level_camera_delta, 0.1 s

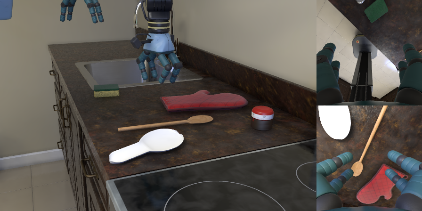R 1 258 936, 0 100 -1, -65 0 76, 54, tips 19 -33 118, 19 38 123, -19 38 123, -19 -38 123. L -262 110 1191, 0 100 0, 91 0 -41, 112, tips 19 66 131, 19 -66 131, -19 -66 131, -19 66 131. Camera 406, 0 34 94, 100 0 0

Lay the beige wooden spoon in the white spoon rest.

R492579498500532499481t500508492i500488488m500488488r500512488 L500500500500500500500
